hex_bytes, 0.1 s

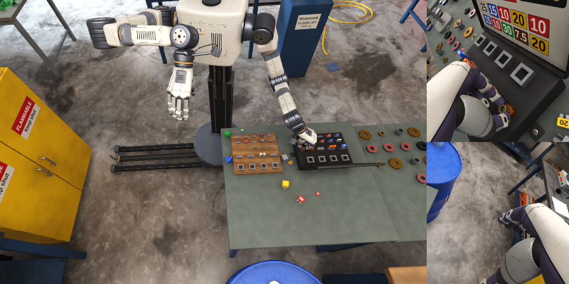R -112 639 524, 0 100 0, -22 0 -98, 96, tips 15 -12 123, 21 106 124, 4 106 125, -13 107 122, -28 104 102. L 421 1060 575, 1 100 0, -97 1 26, 3, tips 15 -33 124, 16 -58 126, 6 -44 74, -10 -40 66, -21 -39 60. Base. Camera 2019, -3 86 50, 100 4 0

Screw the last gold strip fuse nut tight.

8008008008008008000008008008008008008008008008008008008008008008008028048037FB805A2FFFF8037D17EB80882D7E8800800800800800800800800800800800800
